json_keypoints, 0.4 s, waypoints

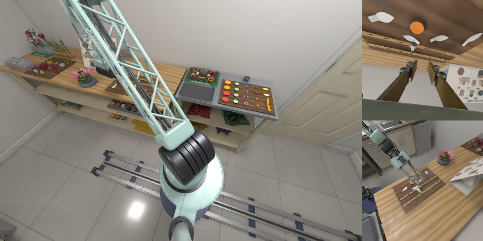R 731 -624 111, 24 -74 -63, 96 26 7, 39. Base. Camera 2 141 745, 18 -55 -81, -95 -31 0
{"arm": {"points": [702.6, -534.9, 186.7, 702.7, -631.5, 109.4, 760.0, -616.3, 113.4]}, "base": [0.0, 0.0, 0.000]}

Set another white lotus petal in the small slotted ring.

{"arm": {"points": [672.1, -543.2, 143.0, 660.8, -643.8, 72.1, 719.4, -634.9, 74.8]}, "base": [-0.1, 0.0, 0.000]}
